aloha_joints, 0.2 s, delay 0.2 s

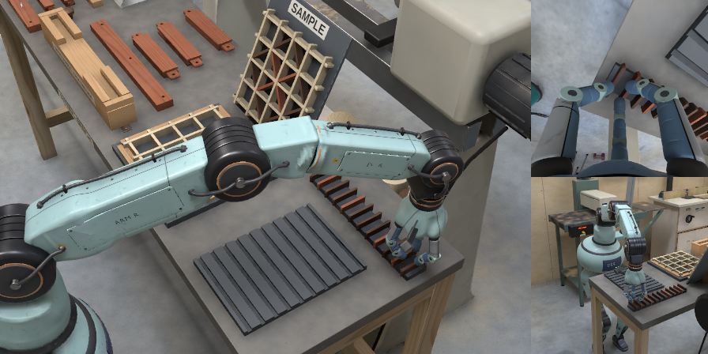R joints 21 56 42 3 73 -111, 617 -244 54, -1 0 -100, 1 100 0, 20, tips 0 -18 146, 16 9 146, -15 9 146. Torso joints 244. Base. Camera -65 -781 1092, 38 59 -71, 84 -55 -1
[0.368, 0.980, 0.741, 0.058, 1.278, -1.944, 0.14, 0.000, -0.018, 0.146, 0.016, 0.009, 0.146, -0.015, 0.009, 0.146, 0.244, 0.000, 0.000, 0.000]

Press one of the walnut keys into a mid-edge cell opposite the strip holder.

[0.369, 0.988, 0.735, 0.057, 1.271, -1.945, 0.14, 0.000, -0.018, 0.146, 0.015, 0.010, 0.147, -0.016, 0.009, 0.146, 0.244, 0.000, 0.000, 0.000]
